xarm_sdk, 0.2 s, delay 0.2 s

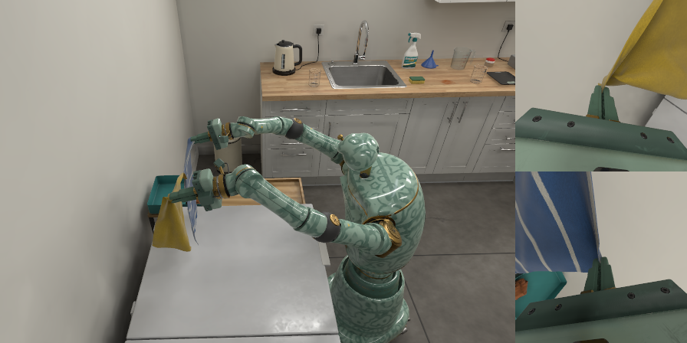R 800 -103 467, 97 2 -24, 24 0 97, 2. L 789 340 564, 97 2 -24, -24 0 -97, 2. Base. Camera 560 1096 1238, 0 -79 -61, -100 1 -1
right.set_servo_cartesian([800.2, -102.8, 467.4, 104.1, -0.2, 91.2])
right.set_gripper_position(17)
left.set_servo_cartesian([788.5, 339.7, 563.7, -103.8, 0.2, -88.9])
left.set_gripper_position(16)
base.move(0.0, 0.0, 0.0)

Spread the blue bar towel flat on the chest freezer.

right.set_servo_cartesian([747.8, -102.9, 424.4, 111.5, 0.0, 91.2])
right.set_gripper_position(9)
left.set_servo_cartesian([725.6, 340.1, 524.6, -110.8, 0.1, -89.2])
left.set_gripper_position(9)
base.move(0.0, -0.2, 0.0)
